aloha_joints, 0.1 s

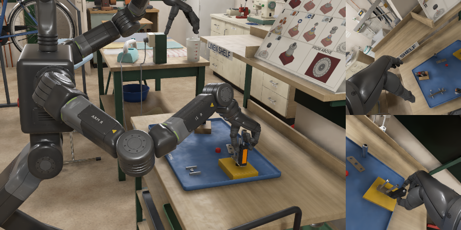R joints 62 50 -41 89 53 -77 24, 596 -341 110, 2 0 -100, 100 2 2, 18, tips 15 24 124, 15 71 125, 6 43 71, -10 41 61, -22 39 57. L joints 115 15 -59 80 69 -113 57, 498 47 425, 0 0 -100, -100 0 0, 96, tips 15 12 123, 21 -106 124, 4 -106 125, -13 -107 122, -28 -104 102. Torso joints 264. Base. Camera 82 -1329 638, 25 90 -36, 96 -27 1
[2.015, 0.254, -1.029, 1.394, 1.208, -1.973, 0.994, 1.00, 0.015, 0.012, 0.123, 0.021, -0.106, 0.124, 0.004, -0.106, 0.125, -0.013, -0.107, 0.122, -0.028, -0.104, 0.102, 1.081, 0.876, -0.718, 1.558, 0.923, -1.340, 0.420, 0.19, 0.015, 0.024, 0.124, 0.015, 0.071, 0.125, 0.006, 0.043, 0.071, -0.010, 0.041, 0.061, -0.022, 0.039, 0.057, 0.264, 0.000, 0.000, 0.000]

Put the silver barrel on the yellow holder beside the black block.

[2.015, 0.255, -1.029, 1.394, 1.208, -1.973, 0.994, 1.00, 0.015, 0.012, 0.123, 0.021, -0.106, 0.124, 0.004, -0.106, 0.125, -0.013, -0.107, 0.122, -0.028, -0.104, 0.102, 1.086, 0.874, -0.717, 1.557, 0.924, -1.345, 0.419, 0.20, 0.015, 0.024, 0.124, 0.015, 0.071, 0.125, 0.006, 0.043, 0.073, -0.010, 0.039, 0.063, -0.022, 0.039, 0.059, 0.264, 0.000, 0.000, 0.000]
